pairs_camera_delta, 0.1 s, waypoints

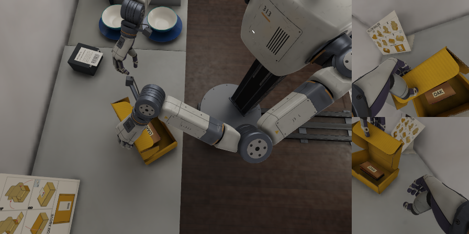R -190 -206 900, 16 50 85, -74 63 -23, 30, tips 15 25 125, 21 70 125, 4 69 125, -13 70 122, -27 72 109. L -151 53 761, 7 27 96, 84 -54 9, 42, tips 15 -18 125, 21 -75 126, 4 -75 125, -13 -75 122, -27 -77 109. Base. Camera 1728, 1 -33 -95

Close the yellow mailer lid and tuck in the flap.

R: position x=+1 y=-1 z=-1 rotation rx=+0.0 ry=-0.1 rz=+0.0 grip=+1 thumb thumb_x=+0 thumb_y=+0 thumb_z=+0 index index_x=+0 index_y=+0 index_z=+0 middle middle_x=-1 middle_y=+0 middle_z=+0 ring ring_x=+0 ring_y=+0 ring_z=+0 little little_x=+0 little_y=+0 little_z=+0 | L: position x=+26 y=-9 z=+22 rotation rx=-3.6 ry=-5.0 rz=+1.6 grip=+8 thumb thumb_x=+0 thumb_y=+6 thumb_z=+0 index index_x=+0 index_y=-2 index_z=+0 middle middle_x=+0 middle_y=-2 middle_z=+0 ring ring_x=+0 ring_y=-2 ring_z=+0 little little_x=+0 little_y=-2 little_z=+0 | base forward=+0 left=+0 turn_left=+0.0
